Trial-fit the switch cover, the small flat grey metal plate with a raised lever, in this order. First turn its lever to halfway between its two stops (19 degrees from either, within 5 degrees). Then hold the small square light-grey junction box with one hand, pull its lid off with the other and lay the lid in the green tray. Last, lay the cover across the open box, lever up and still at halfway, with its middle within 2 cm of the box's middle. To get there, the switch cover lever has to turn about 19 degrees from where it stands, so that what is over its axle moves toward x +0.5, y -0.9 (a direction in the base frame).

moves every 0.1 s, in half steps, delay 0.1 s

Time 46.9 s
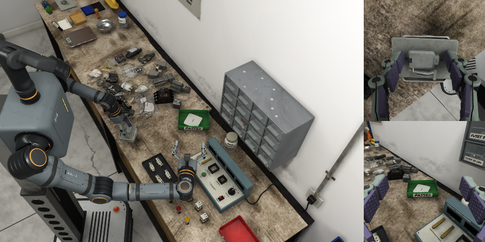C552 R511807458511502599599501489101e424797397 L429865521531595496487500401063e337788547

L498430500503500508540
L498420500505502512540
L498418500507502517540
L498426500507502517538
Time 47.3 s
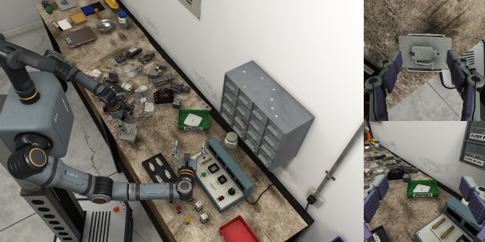C552 R511807458511502599599501489101e424797398 L429853521527596497487501401073e345779560

L498440500507502515500
L496462502505502511500
L496480500
hold
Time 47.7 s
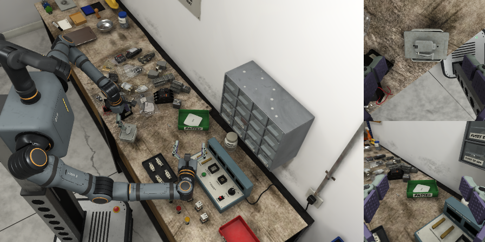C552 R511807458511502599599501489101e424797398 L430844521519598500486503401106e358766571

L496496500
hold
hold
hold
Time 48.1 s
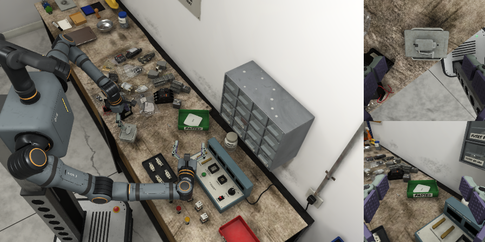C552 R511807458511502599599501489101e424797397 L429843521518598500485503401106e360765572

hold
hold
hold
hold
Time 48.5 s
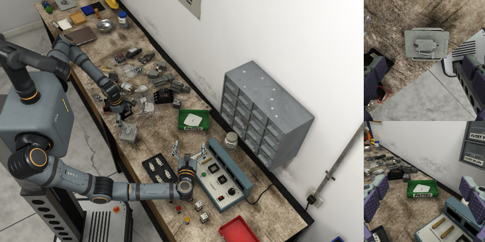C552 R511807458511502599599501489101e424797397 L429844521518598500485503401106e360765572

hold
hold
hold
hold
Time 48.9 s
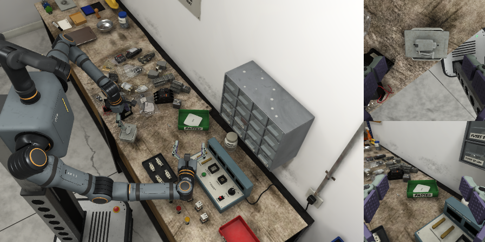C552 R511807458511502599599501489101e424797397 L429844521518598500485503401106e360765572

done
